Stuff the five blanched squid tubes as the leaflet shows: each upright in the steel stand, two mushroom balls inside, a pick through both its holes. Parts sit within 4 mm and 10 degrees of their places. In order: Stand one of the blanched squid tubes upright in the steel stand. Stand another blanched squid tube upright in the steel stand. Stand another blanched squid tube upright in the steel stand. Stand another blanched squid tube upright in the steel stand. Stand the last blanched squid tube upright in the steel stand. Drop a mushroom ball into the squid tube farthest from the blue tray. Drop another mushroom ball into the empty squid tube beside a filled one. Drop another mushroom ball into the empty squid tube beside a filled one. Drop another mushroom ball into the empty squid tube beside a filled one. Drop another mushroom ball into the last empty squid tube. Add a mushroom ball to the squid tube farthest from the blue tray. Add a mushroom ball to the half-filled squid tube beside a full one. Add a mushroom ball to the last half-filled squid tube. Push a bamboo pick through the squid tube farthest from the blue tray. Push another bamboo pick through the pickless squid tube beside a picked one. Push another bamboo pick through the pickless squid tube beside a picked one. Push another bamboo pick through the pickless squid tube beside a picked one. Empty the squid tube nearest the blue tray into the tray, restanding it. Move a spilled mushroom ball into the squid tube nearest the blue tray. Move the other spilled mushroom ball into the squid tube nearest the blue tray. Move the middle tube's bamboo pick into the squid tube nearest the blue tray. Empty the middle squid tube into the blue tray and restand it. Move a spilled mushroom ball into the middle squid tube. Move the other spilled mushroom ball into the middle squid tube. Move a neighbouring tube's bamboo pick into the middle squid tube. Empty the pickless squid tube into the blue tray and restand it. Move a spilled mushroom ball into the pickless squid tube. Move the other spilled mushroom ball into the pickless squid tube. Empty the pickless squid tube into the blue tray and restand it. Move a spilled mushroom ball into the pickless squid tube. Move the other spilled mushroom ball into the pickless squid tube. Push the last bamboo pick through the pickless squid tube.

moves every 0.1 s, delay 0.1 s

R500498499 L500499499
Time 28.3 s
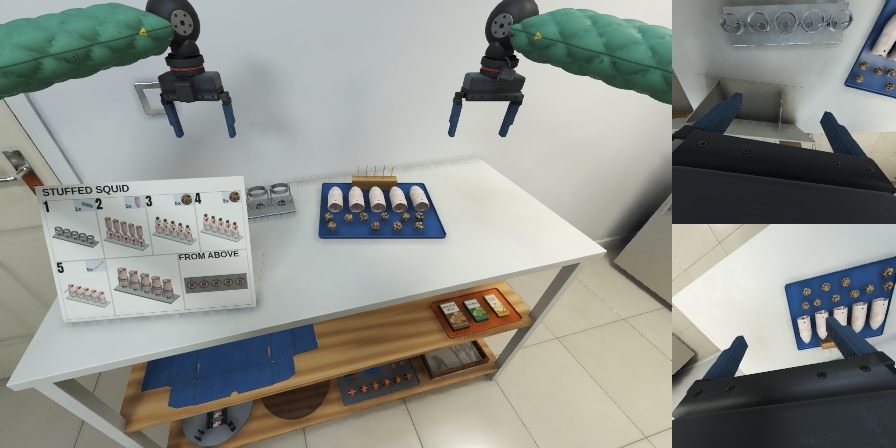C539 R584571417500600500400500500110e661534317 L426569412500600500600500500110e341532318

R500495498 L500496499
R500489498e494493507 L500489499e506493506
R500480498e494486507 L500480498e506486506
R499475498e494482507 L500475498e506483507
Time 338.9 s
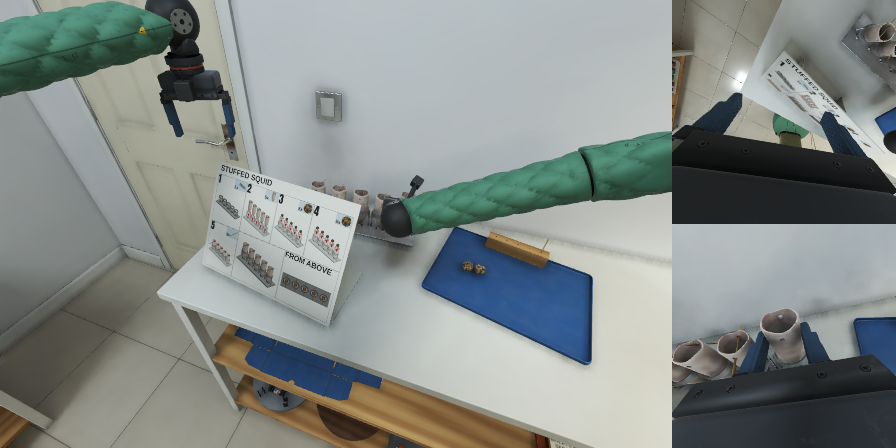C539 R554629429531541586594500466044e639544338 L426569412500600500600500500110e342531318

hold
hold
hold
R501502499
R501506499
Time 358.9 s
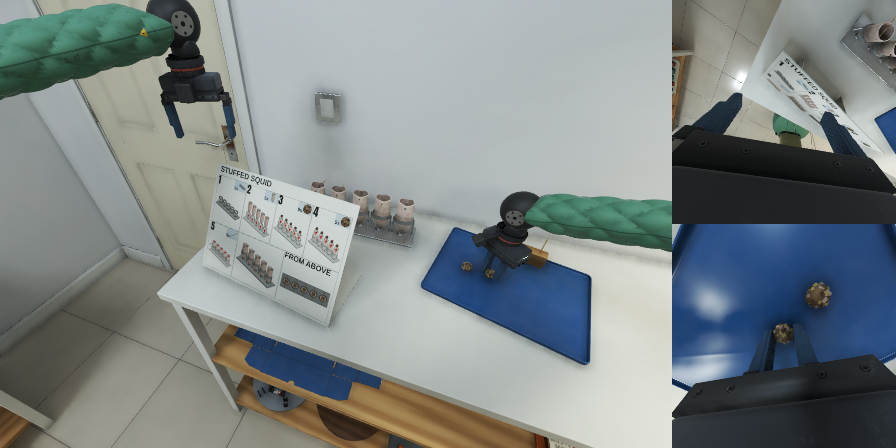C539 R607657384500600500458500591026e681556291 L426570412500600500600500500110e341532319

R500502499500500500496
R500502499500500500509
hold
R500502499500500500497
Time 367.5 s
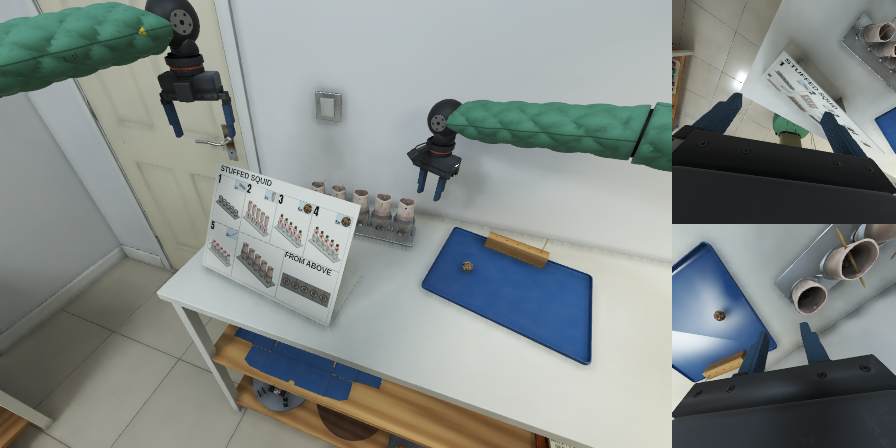C539 R566618424500600500426500567044e650542329 L426569412500600500600500500110e342531318

R500498499500444500500e494506506
R500499499500444500500
R500498499501443500500e493506507
R500500498500444500500e494504505
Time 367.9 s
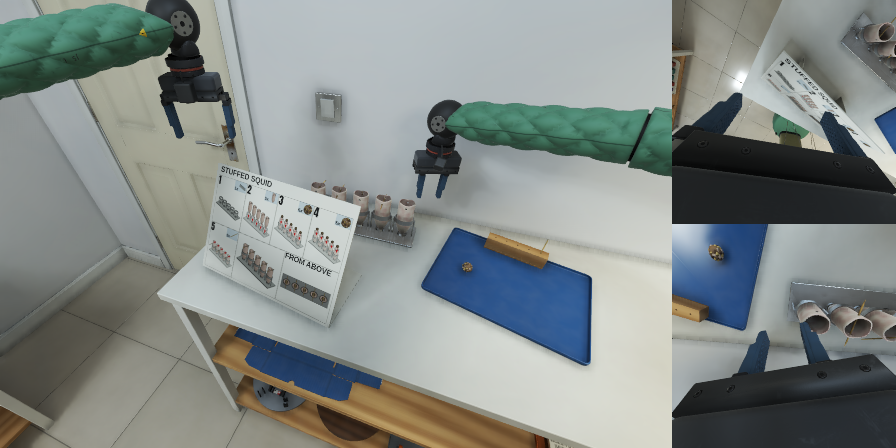C539 R566619424500600500400500492044e650545329 L426570412500600500600500500110e341532318

R500498499500444500500
R500498499500448500500
R501498499500454500500e494507506
R501499499500471500500
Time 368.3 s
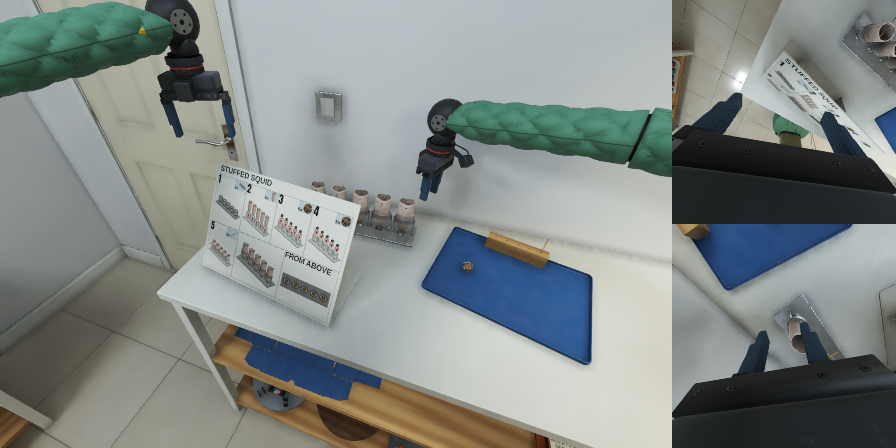C539 R566618424500600500436500423044e651545329 L426569412500600500600500500110e342531318

hold
hold
hold
hold
hold
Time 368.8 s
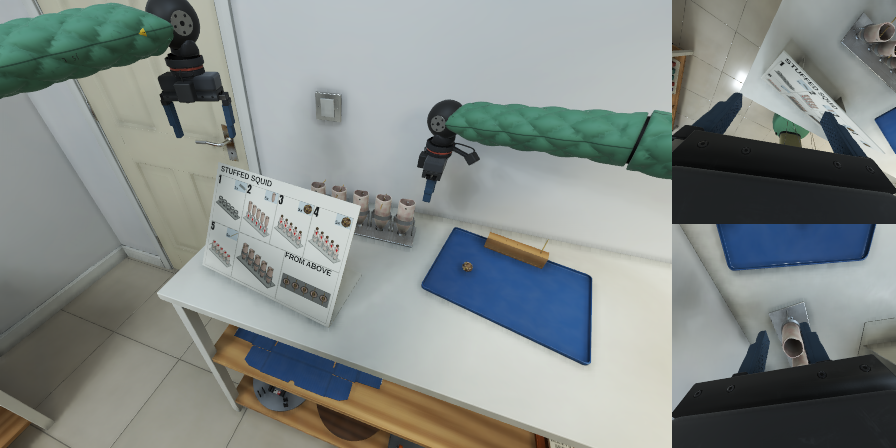C539 R566619424500600500457500410044e651546329 L426570412500600500600500500110e342531318

R499502490500497502500
R498506481499493504500
R499508478498488506500e506509495
R499507479497485507500
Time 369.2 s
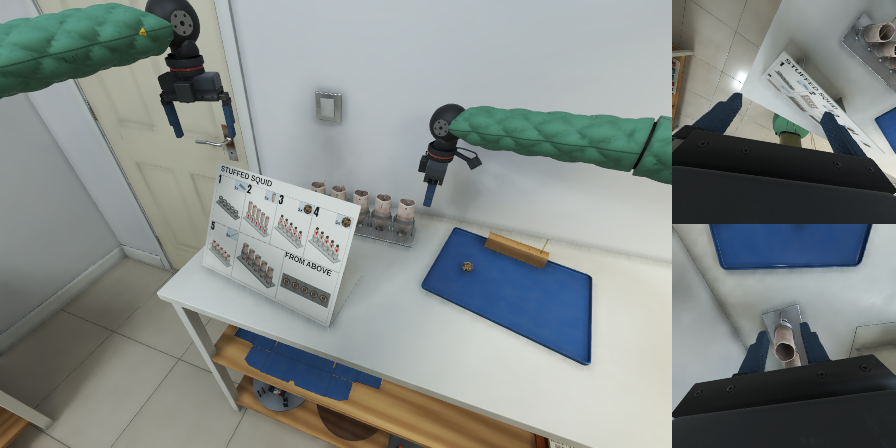C539 R566621419496600498464497407044e653547327 L426570412500600500600500500110e342531318

R499507480496484508500
R499506481496484508500
R500508482497483508500
R501507482497483508500
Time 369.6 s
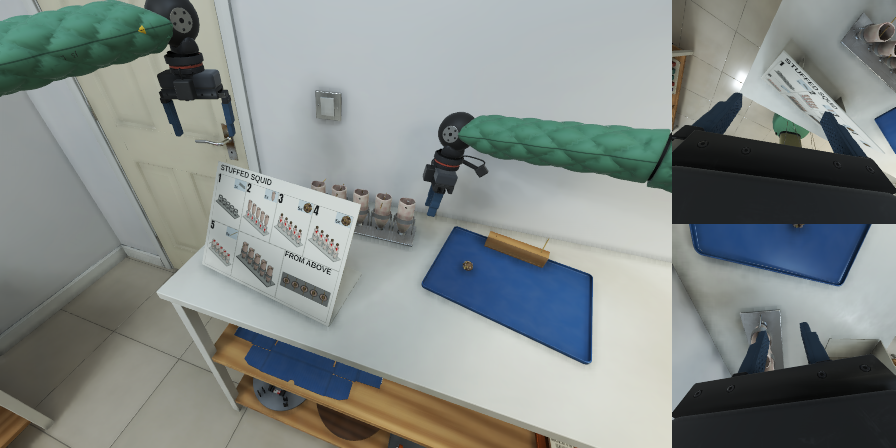C539 R565623412486599491488490401044e657550323 L426569412500600500600500500110e342531318

R503507482496484508500
R504507482496483509500e503512497
R504508483496483508500
R506508483497483508500
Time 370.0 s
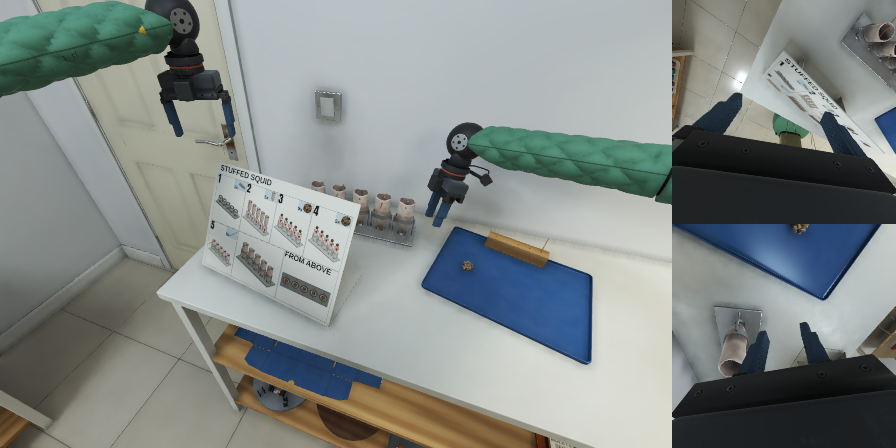C539 R566627406479596483510485402044e661555320 L426569412500600500600500500110e341531318

R506508484497484508500
R508507485496484508500
R509507486496484508500
R511508487496483508500
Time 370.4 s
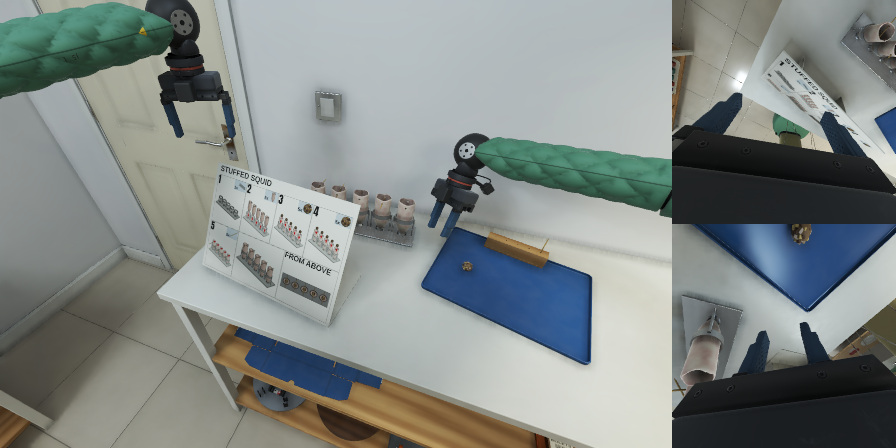C539 R569631399473592471539483409044e663560317 L426569412500600500600500500110e341531318

R512508488497483508500e496510504
R512508489497483508500e496508504
R513507490496483508500
R514507491496483508500
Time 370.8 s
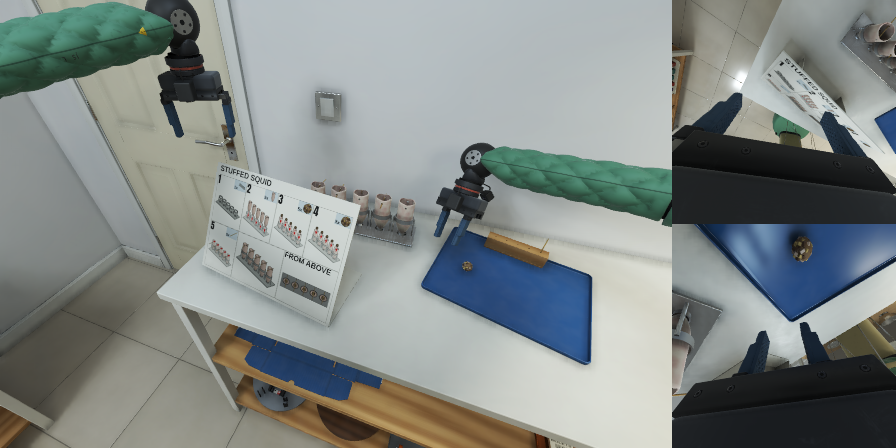C539 R574635394471587460562485423044e665563315 L426569412500600500600500500110e341531318

R514506492497484508500
R515507492497484508500
R516506493496484508500
R516506494496483508500
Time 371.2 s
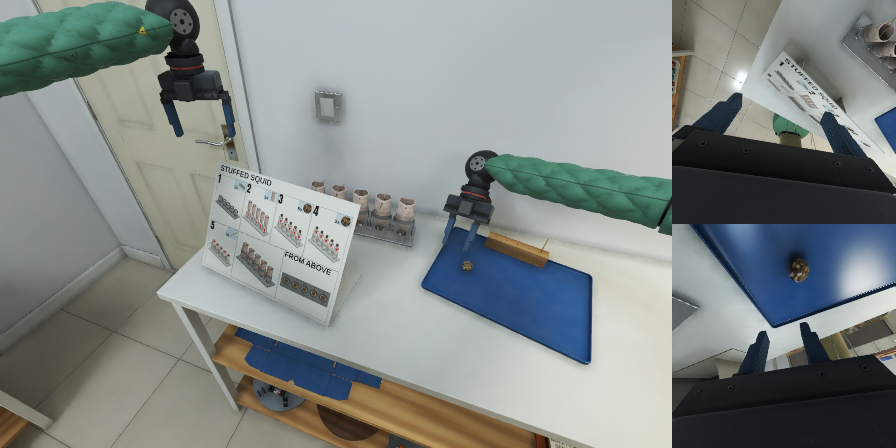C539 R580638391471582450578489438044e665567315 L426569412500600500600500500110e341531318

R516505496497483507500e488507513
R517506496497483507500e488506513
R520509497497486506500
R522513498498490505500
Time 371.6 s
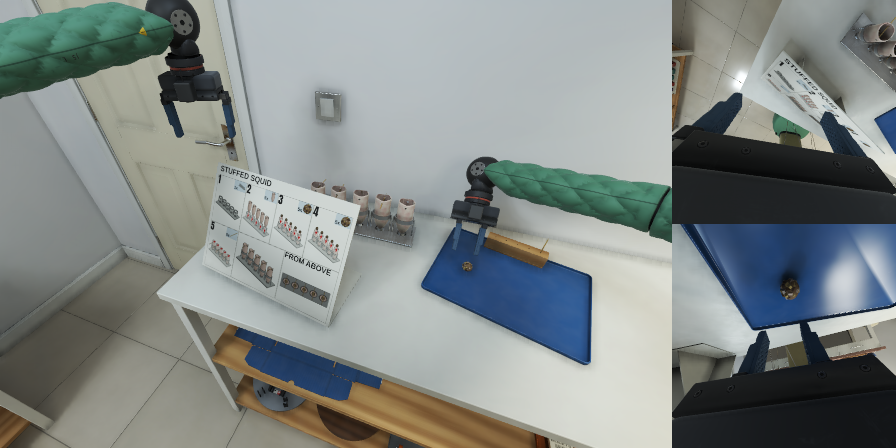C539 R588642390477575438593497462044e663570316 L426569412500600500600500500110e341531318

R515512499499494503500
R505510499
R500506498
hold
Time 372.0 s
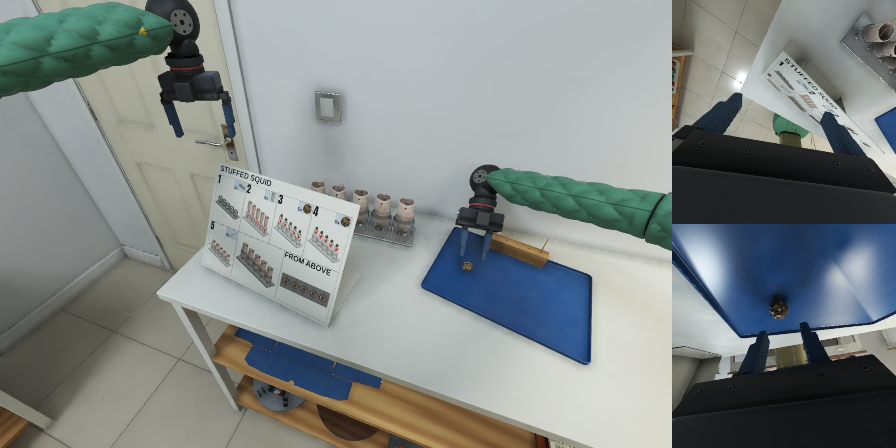C539 R593647390479573435595501469044e662573316 L426569412500600500600500500110e341531318

hold
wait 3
R498498500
hold
hold
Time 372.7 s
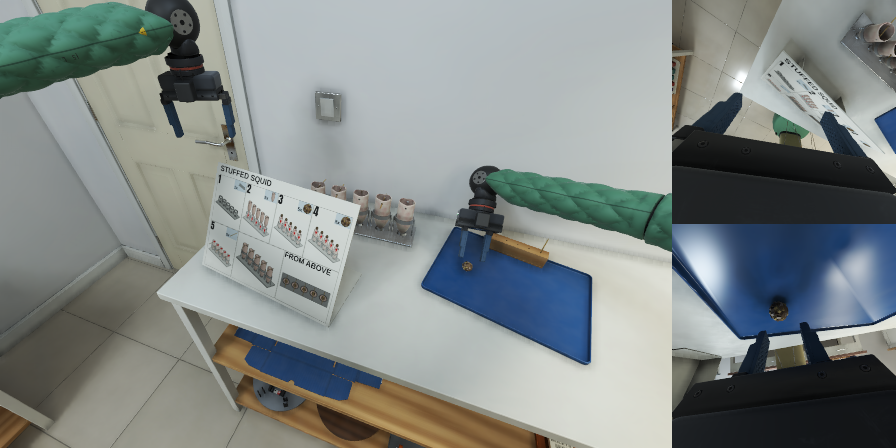C539 R593648390479573435595500469044e662573316 L426569412500600500600500500110e341531318

hold
hold
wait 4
R499506498499502500497
R499513498499504500496
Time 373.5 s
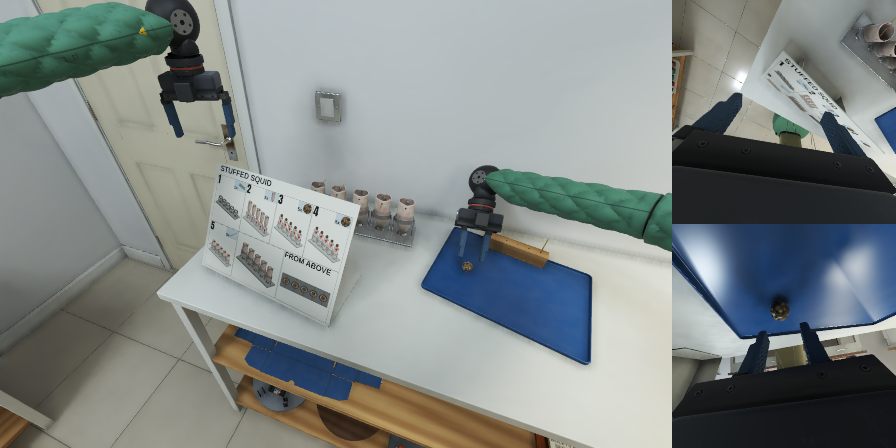C539 R593648390479573435595500469044e662573316 L426569412500600500600500500110e341531318

R499516498499503500500e491509508
R499513499500502500497
R499511498
R500508498500500500500
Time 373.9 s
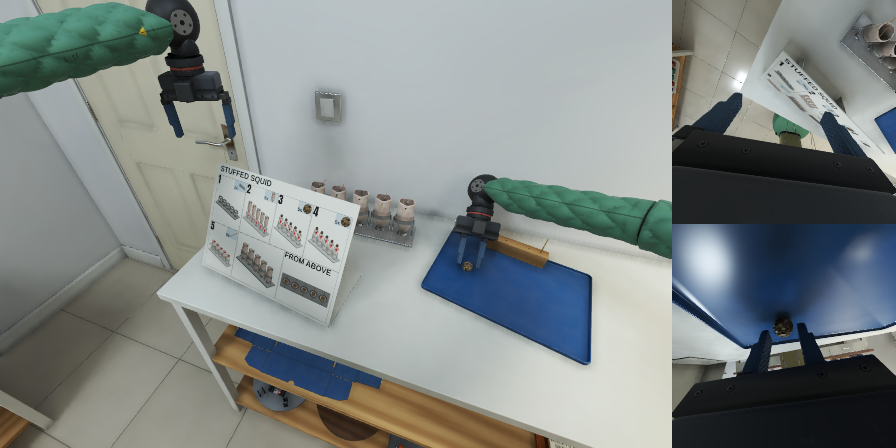C539 R592655389476572435594500465037e661576317 L426569412500600500600500500110e341531318

R500504499
hold
hold
R500499499500500500497
hold
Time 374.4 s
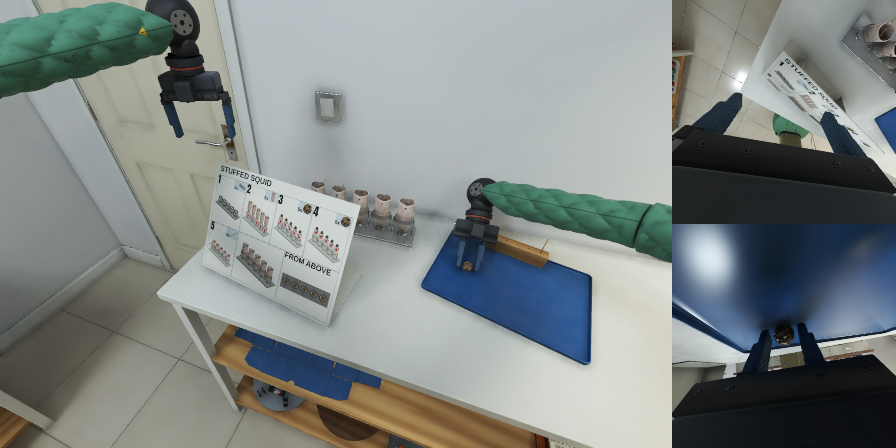C539 R593657389476572435594500465037e661577317 L426569412500600500600500500110e341531318

hold
R499498499500500500497
hold
R500498499500500500497
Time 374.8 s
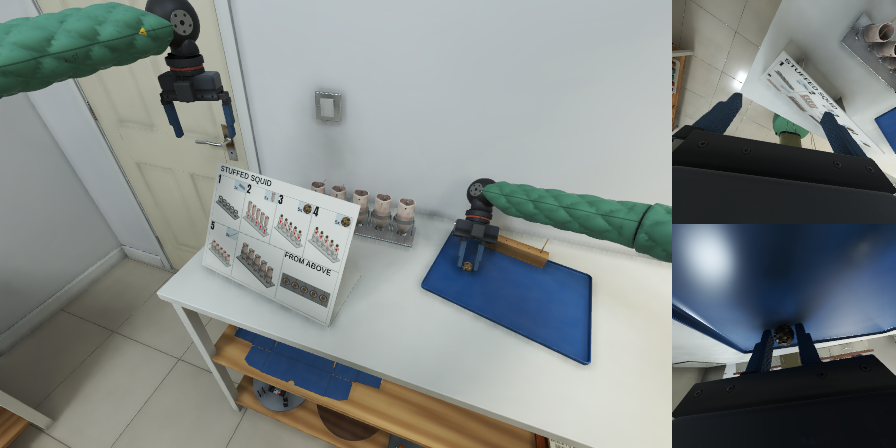C539 R593657389476572435594500465031e661577317 L426569412500600500600500500110e341531318

hold
R500498499501500500497
hold
R499499499500500500497
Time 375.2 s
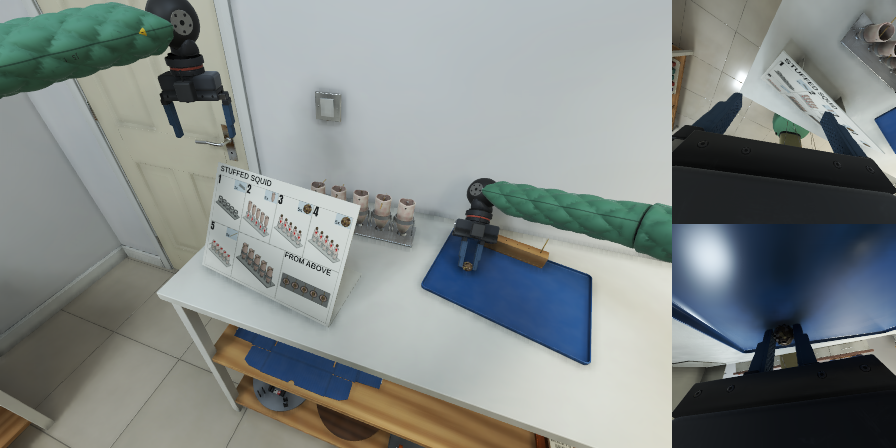C539 R593657389476572435594500465025e661577317 L426569412500600500600500500110e341531318

hold
hold
R500498499500500500496
R500498499500500500509
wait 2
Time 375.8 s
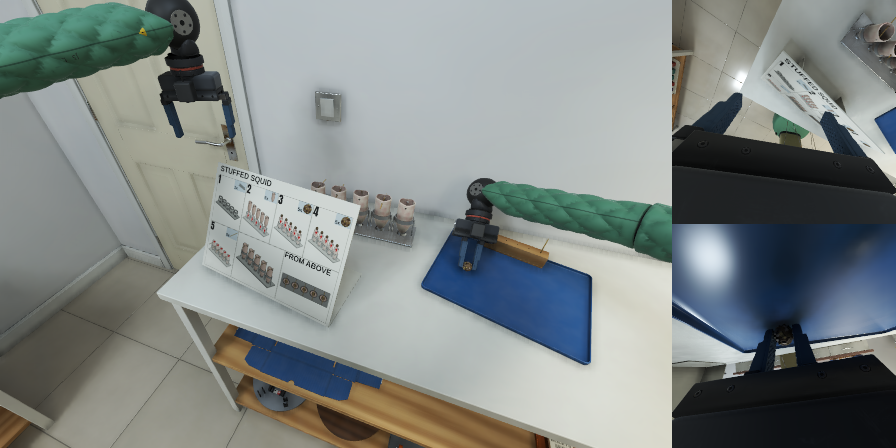C539 R593657389476572435594500465024e661577317 L426569412500600500600500500110e341531318

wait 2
R499495499
R499491499501500500500
R500489499504500499500
R500489499506500498500
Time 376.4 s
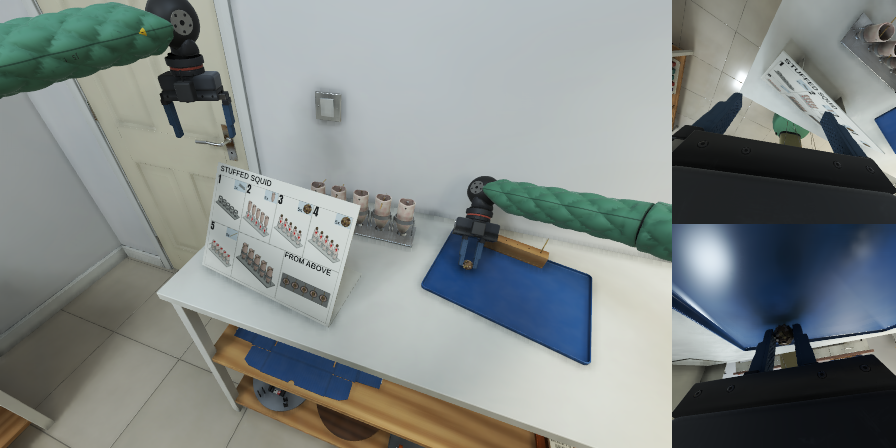C539 R592655389476572435594500465025e661577317 L426569412500600500600500500110e341531318

R499492499509500496500
R500496500512500495500e503493498
R500498500515500495500e505492496
R500499501516500495500
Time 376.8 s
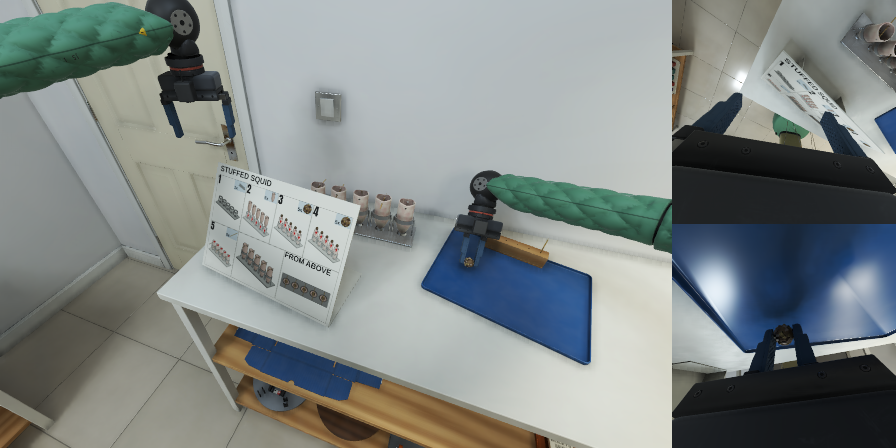C539 R593653390480582447594500465025e665573313 L426569412500600500600500500110e341531318

R500499500517500494500
R500498501517501494500
R501498501517501494500
R501499500516500494500
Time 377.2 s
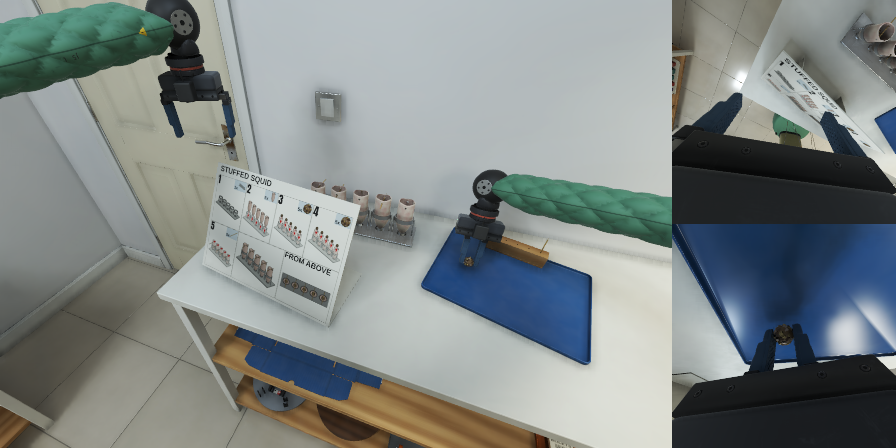C539 R593653390487593466594500465025e670570307 L426569412500600500600500500110e341531318

R500499500516500493500
R500499500517500493500e504494495
R500498500517500494500
R500498501517500494500
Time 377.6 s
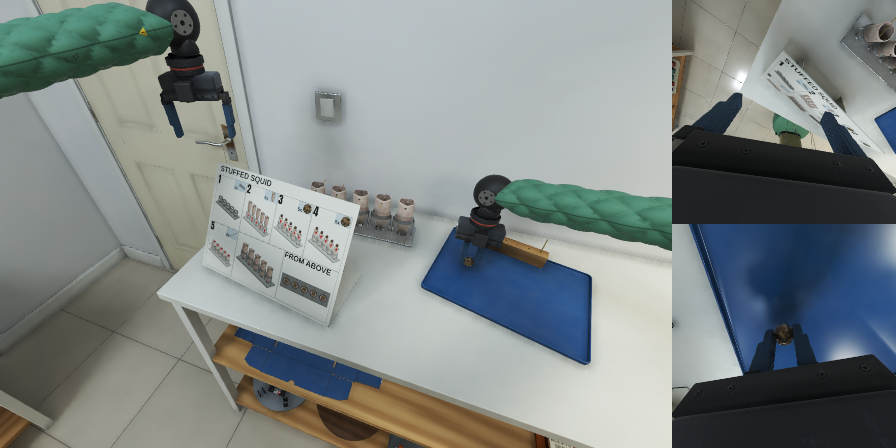C539 R593653391496599489594500465025e674567302 L426569412500600500600500500110e341531318

R500498501516500494500
R500498501516500494500
R501498500517500494500
R500499500517500494500
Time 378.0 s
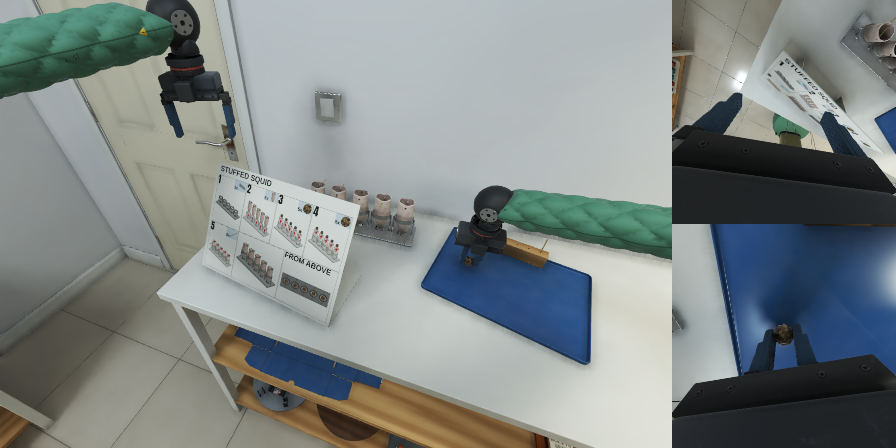C539 R593653392506599515594500465025e677566297 L426569412500600500600500500110e341531319

R500499500517500494500
R500498501516500494500
R500498500516500493500
R500498500517500493500
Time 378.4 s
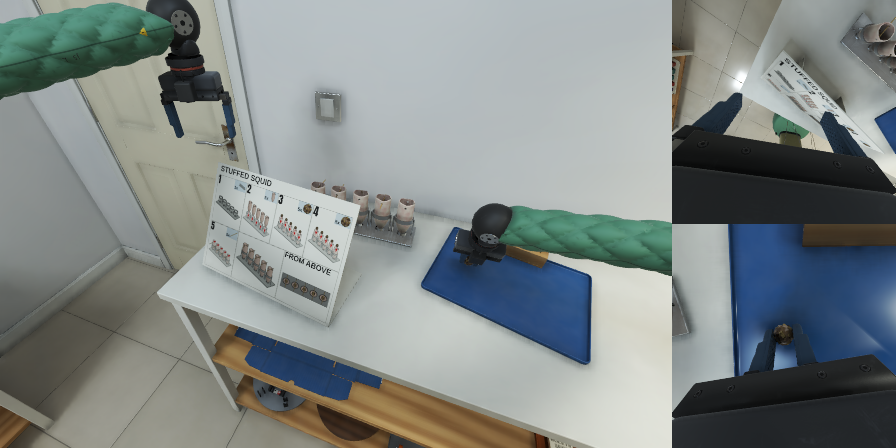C539 R594653393514591539594500465025e679568293 L426569412500600500600500500110e341531319

R500498501517500494500
R500499501517500494500
R500499500517500494500
R500500500516500494500e497509504
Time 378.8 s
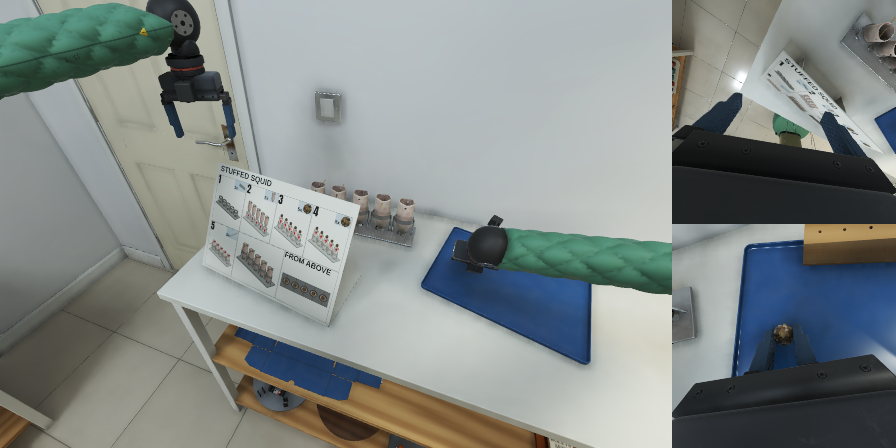C539 R594653394522577559594500465025e680571291 L426569412500600500600500500110e341531319

R500501500514500495500
R499503500512500496500
R500505499508500497500
R500504499505500498500
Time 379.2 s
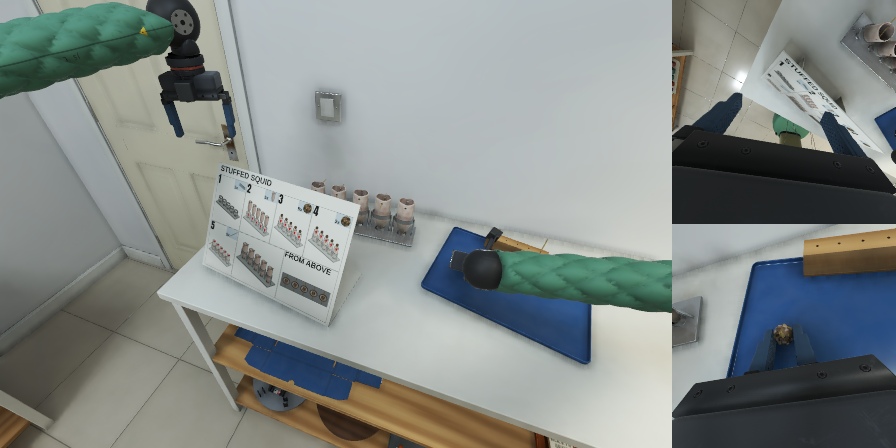C539 R594654394527563573594501465025e680574291 L426569413500600500600500500110e342531319

R500503499
R499503499501500499500
hold
R499500499
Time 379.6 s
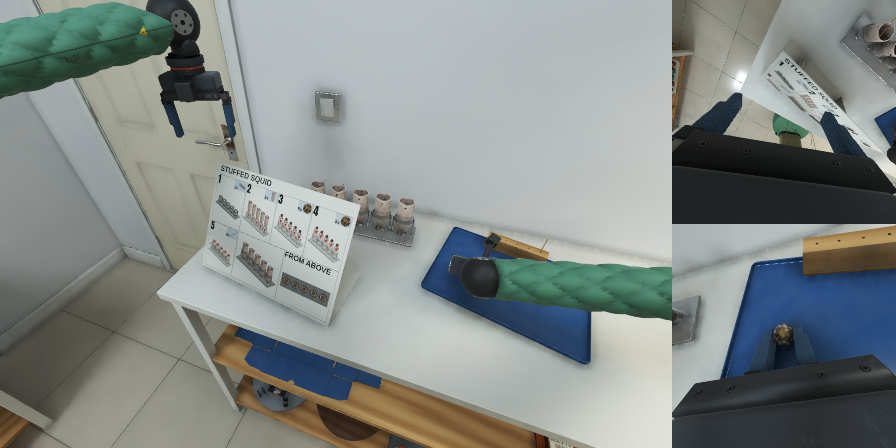C539 R594656394528560575594500465025e679576291 L426569413500600500600500500110e341531319

hold
hold
hold
R500498499500500500515
hold
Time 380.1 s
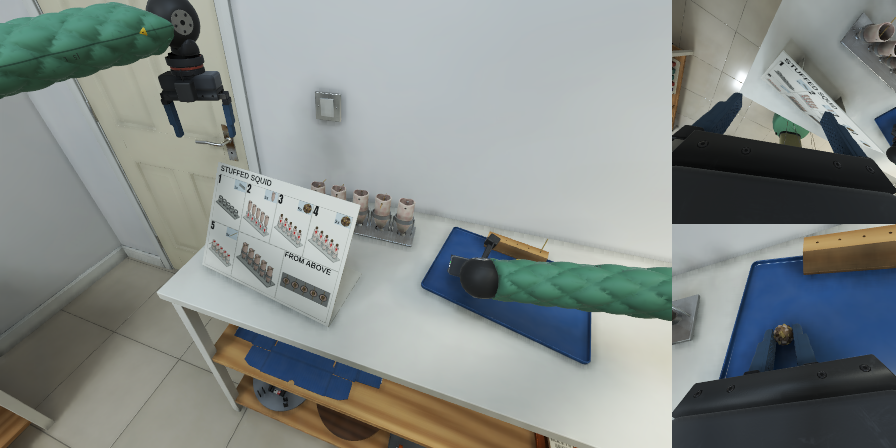C539 R594656394528560575594500465025e679577291 L426569413500600500600500500110e341531319

hold
hold
R498494495
R495486486
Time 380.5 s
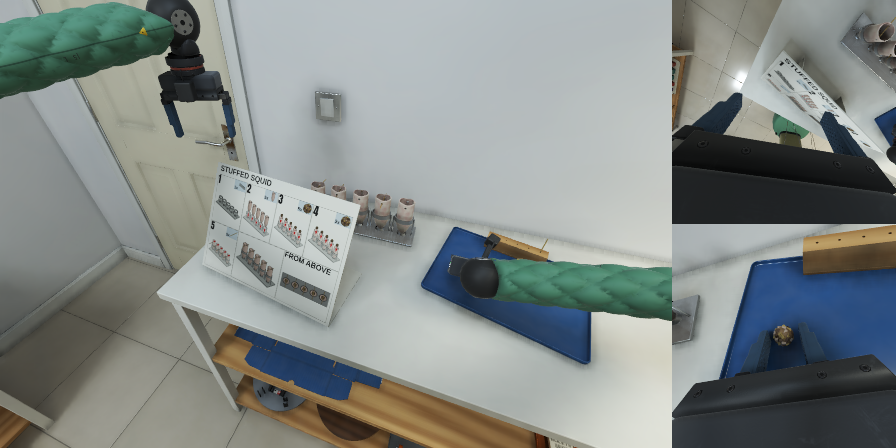C539 R594656394528560575594500465040e679577291 L426569413500600500600500500110e342531319

R494481484498501502500
R496481489493505505500
R499486496488507508500
R500490500486508509500
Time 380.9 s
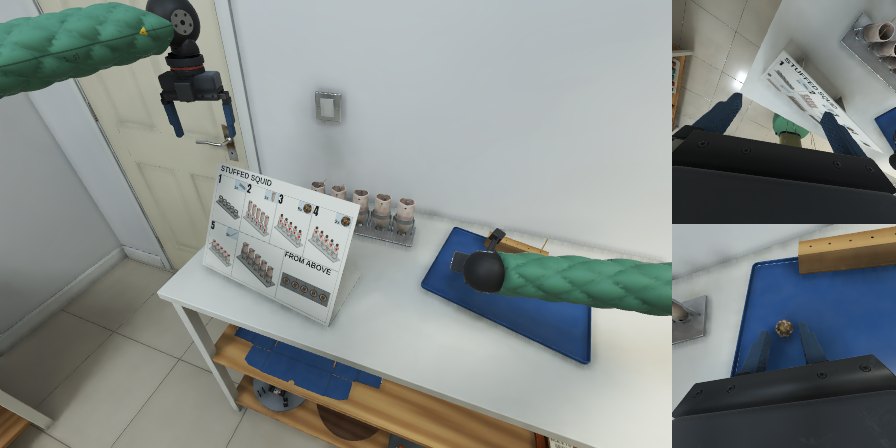C539 R592650389528564571593502462040e680574290 L426569412500600500600500500110e341531319

R501493501486509510500
R501493501486509510500
R501493501486509510500
R500493500486509510500e494493512
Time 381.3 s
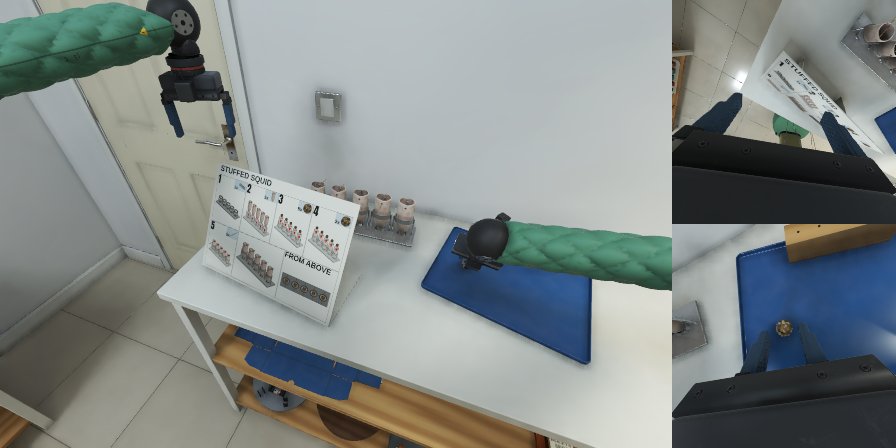C539 R593647390525583551586506449040e680571291 L426569413500600500600500500110e342531319

R500493500486509510503e494494512
R500492501486508510500e494494512
R500494500486508510500
R500492501486509510500
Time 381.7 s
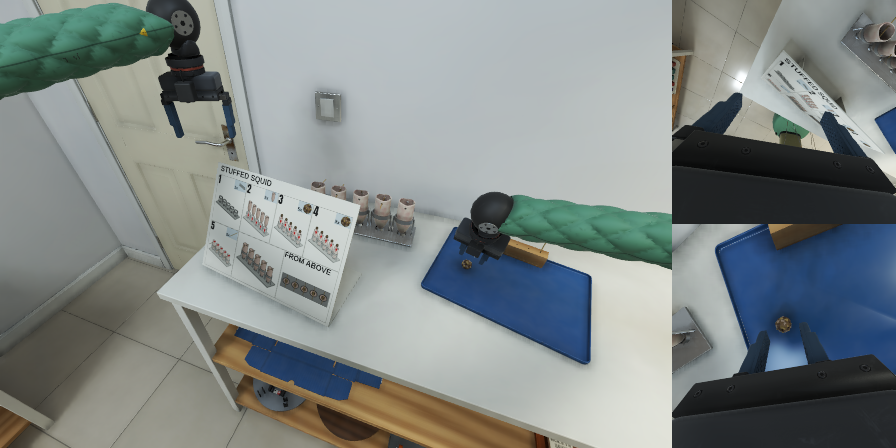C539 R593645390517594530578506437043e679568294 L426569412500600500600500500110e341531319

R499492500485509509500
R499492501486509509500
R500495502487508509500
R502499505490506508500
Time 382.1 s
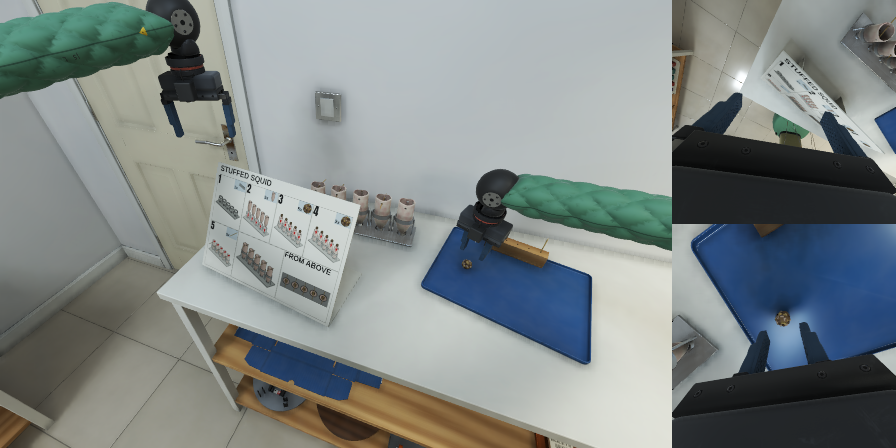C539 R593642391506599509568502427043e678566296 L426569412500600500600500500110e341531319

R501504506493504505500
R501509503
R500508500
hold
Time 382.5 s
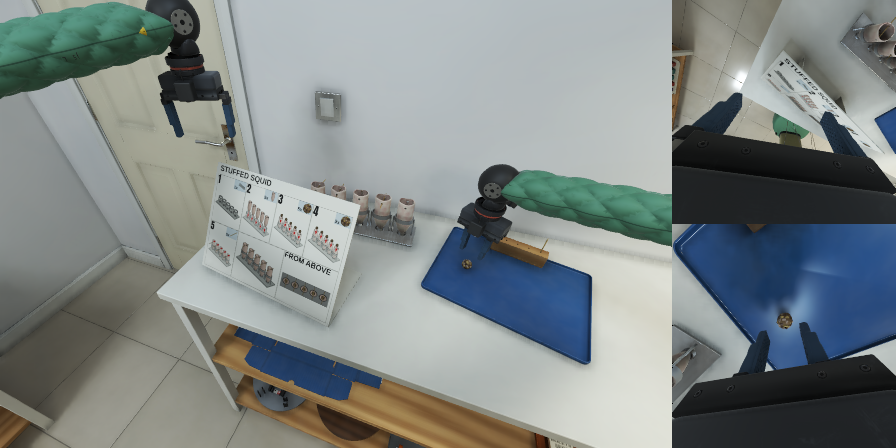C539 R593644393500600500564500424043e676568299 L426569412500600500600500500110e341531318

hold
hold
hold
hold
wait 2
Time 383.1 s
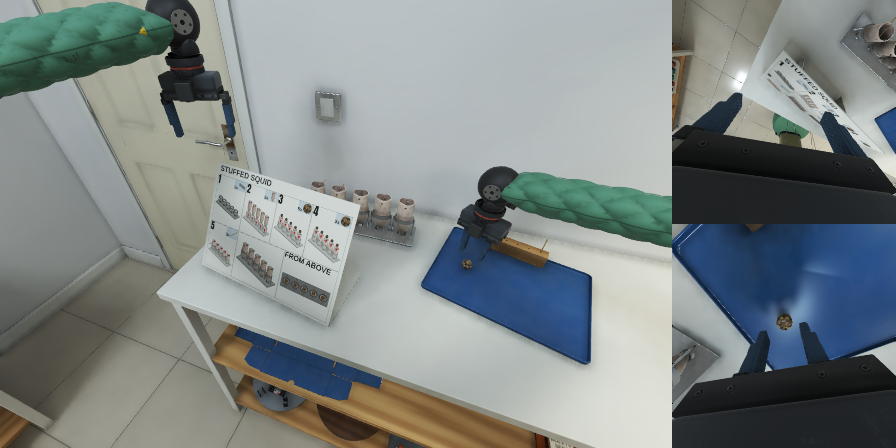C539 R594645393500600500564500424043e676568299 L426569412500600500600500500110e341531319

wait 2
R499510498500500500497
R498520497
R498524497
R499520499500500500497
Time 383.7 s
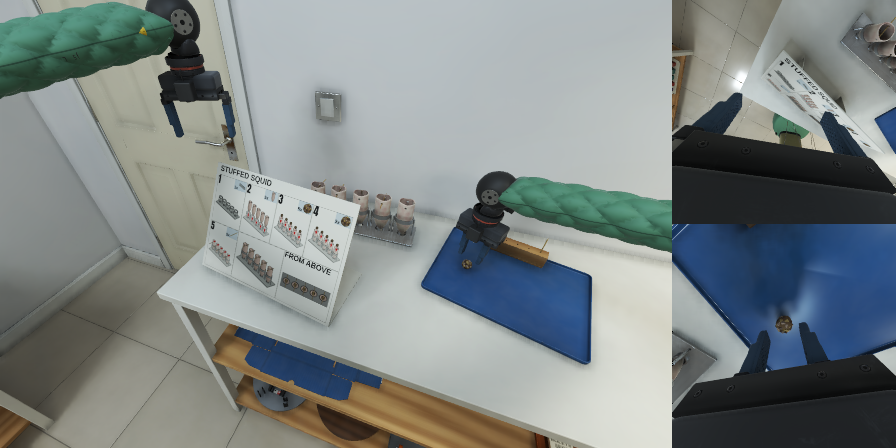C539 R593650393500600500565500424040e676570299 L426569412500600500600500500110e341531319

R500512500
R500505499501500500497
hold
hold
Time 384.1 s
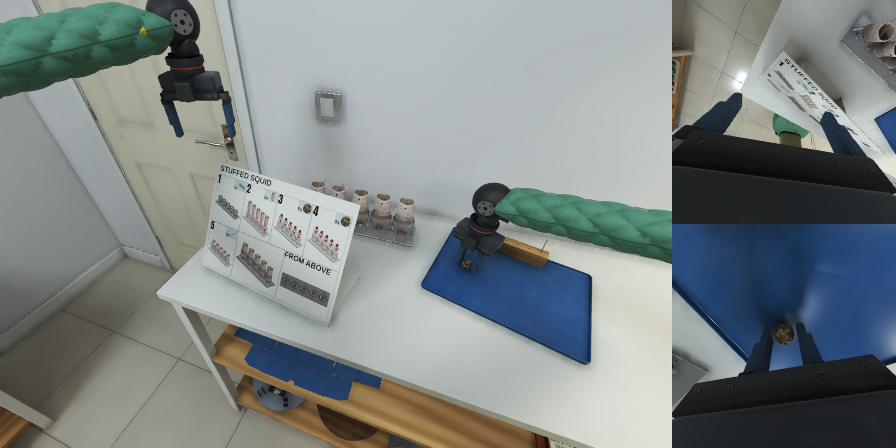C539 R593656392500600500564500424034e675573299 L426569412500600500600500500110e341531318

hold
R499498499500500500497
R499498499500500500496
hold
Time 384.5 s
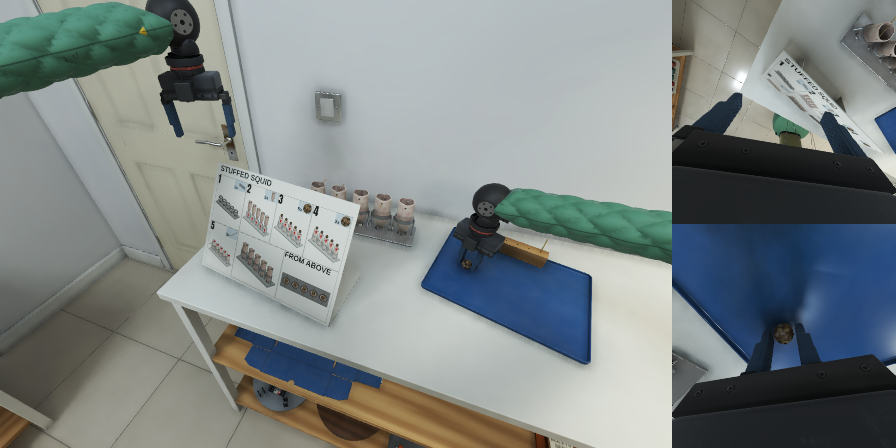C539 R593656392500600500564500424031e675573299 L426569412500600500600500500110e341531319

R499499499500500500497
hold
hold
R500500499
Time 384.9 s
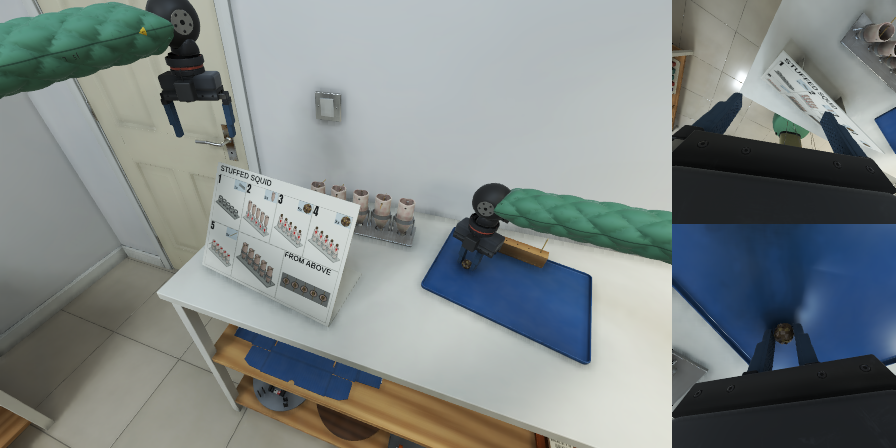C539 R593656392500600500564500424027e675573299 L426569412500600500600500500110e341531319

R500502499
R500503499e495500508
Re495499508
hold
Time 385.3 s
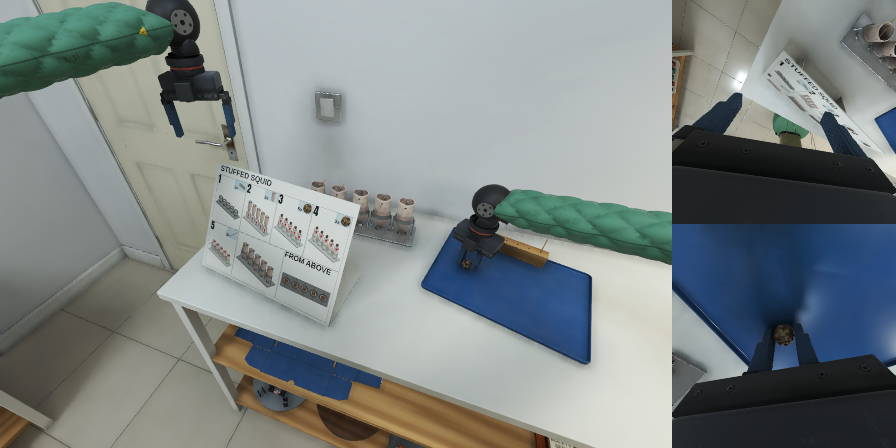C539 R593657392500600500564500424027e675572299 L426569412500600500600500500110e341531319

hold
R499499498500500500497
R499499498500500500496
R499499499500500500509
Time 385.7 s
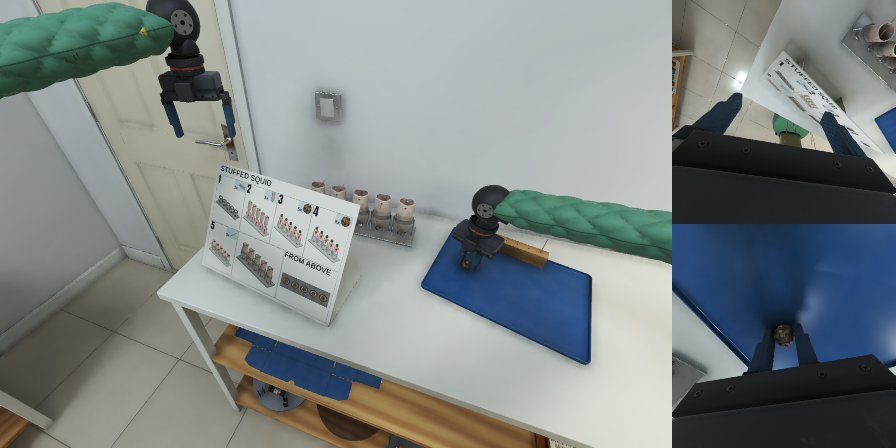C539 R593657392500600500564500424027e675572300 L426569412500600500600500500110e341531318

R500499499500500500497
hold
hold
R499499499500500500509
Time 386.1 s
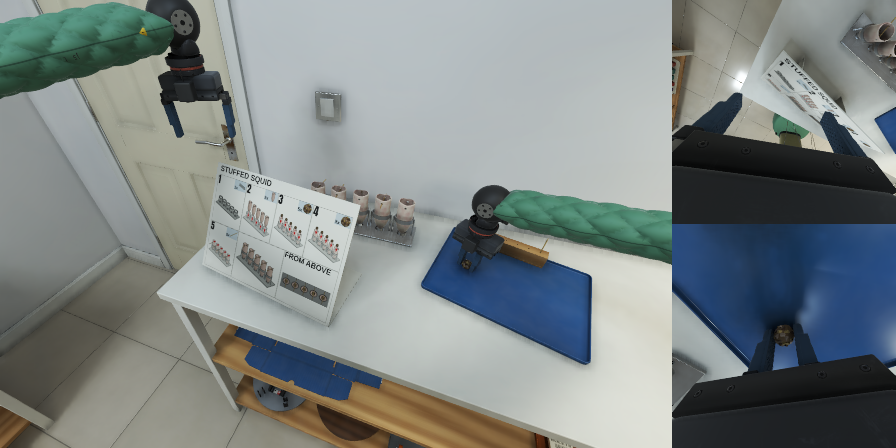C539 R593658392500600500564500424026e675572299 L426569412500600500600500500110e341531319

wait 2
R500486499
R498472500
R491459507500502500500
R484456514500505499500
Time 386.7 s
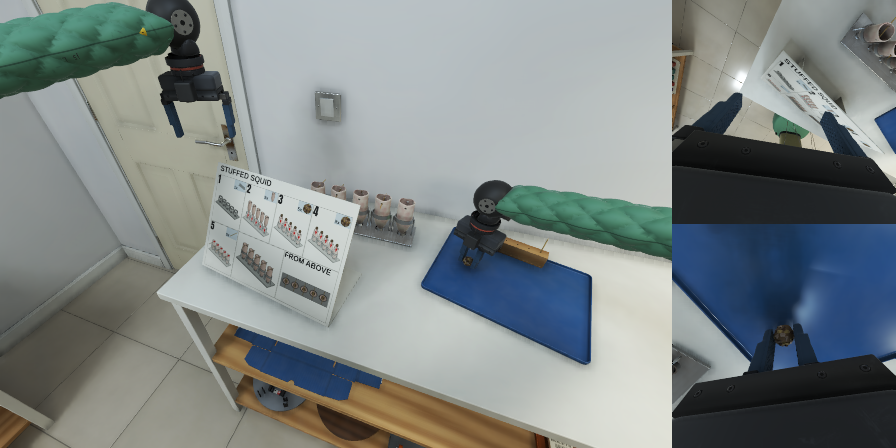C539 R593654392500600500564500424026e676570299 L426569412500600500600500500110e341531318

R479465518500511499500
R477474519500517500500
R477481519500519500500e480497528
R479483519500519500500e479497528
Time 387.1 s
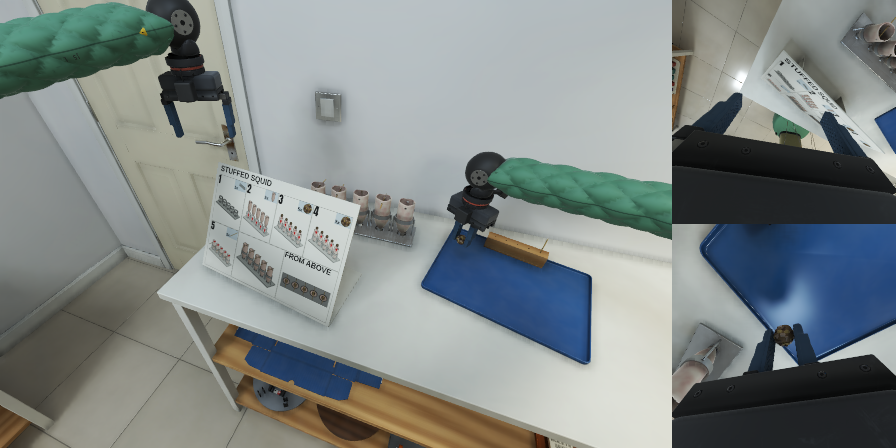C539 R585638400500600500552500415026e671568307 L426569412500600500600500500110e342531319

R479483518500519500500e478497528
R478484518501519500500
R478483518501519500500
R478483519500520500500
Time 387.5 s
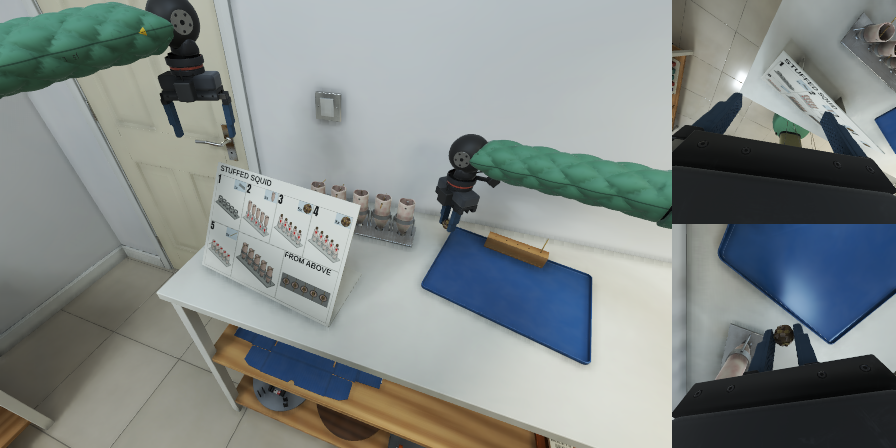C539 R578633407500600500530500405026e664565316 L426569412500600500600500500110e341531318

R478482519500520500500
R478483519501519500500
R478483518501519500500
R479484518500519500500
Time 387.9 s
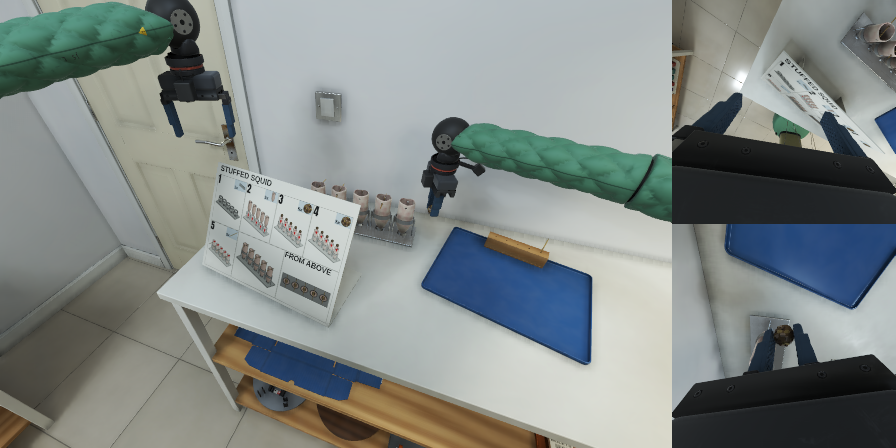C539 R567625416500600500498500400026e656564325 L426569412500600500600500500110e342531318

R478483519500519500500e471494526
R476484520500518500500e469496526
R479495518501512500500e472503522
R485510513e477509517
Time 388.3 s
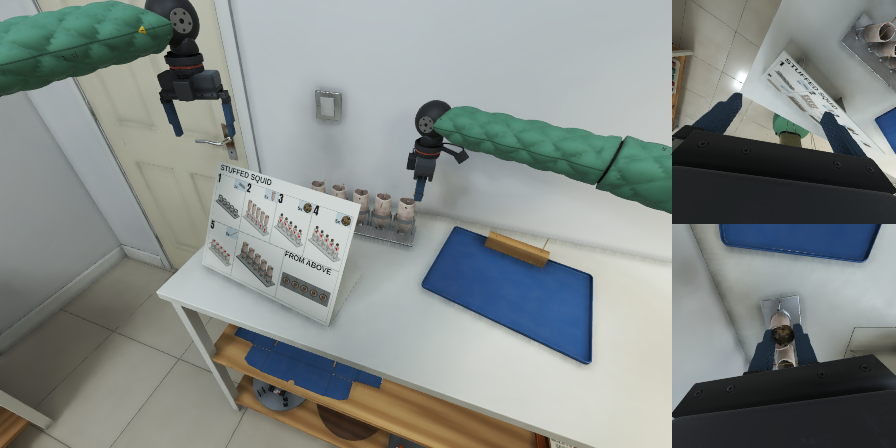C539 R558618425500600500470500404026e646561333 L426569412500600500600500500110e342531318

R492516506e484511511
R498511502e490508507
R502506499
R502504498
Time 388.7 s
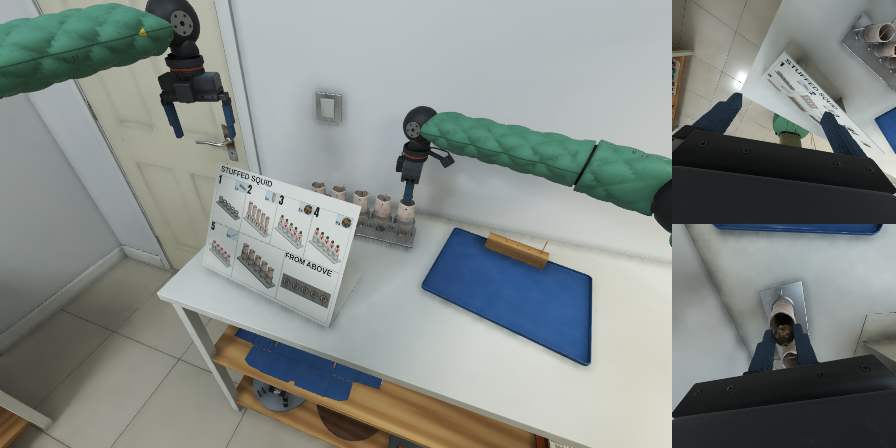C539 R553624428500600500467500406026e642564336 L426569412500600500600500500110e342531318

R500502499
R500503499500501500500
hold
hold
